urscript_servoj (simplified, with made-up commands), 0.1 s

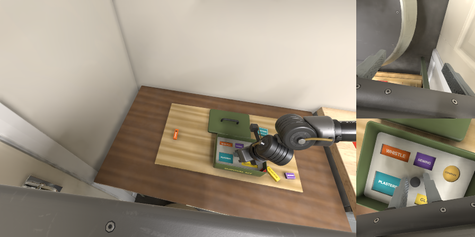R joints 74 43 -112 126 -53 -44 -45, 417 -223 883, 33 15 -93, 43 -90 0, 30. L joints -11 3 -12 22 0 -5 0, 72 274 425, 9 0 -100, 21 98 2, 110. Torso joints 834. Camera 122 8 1519, 57 7 -82, 12 -99 0
right: servoj([1.2991, 0.7533, -1.9494, 2.1998, -0.9190, -0.7743, -0.7935])
right: rq_move(186)
left: servoj([-0.1920, 0.0569, -0.2039, 0.3779, -0.0004, -0.0880, -0.0038])
left: rq_move(0)
set_torso([0.834])

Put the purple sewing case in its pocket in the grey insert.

right: servoj([1.3571, 0.7462, -1.9696, 2.2502, -0.9700, -0.7639, -0.7001])
left: servoj([-0.1930, 0.0574, -0.2038, 0.3799, -0.0010, -0.0888, -0.0036])
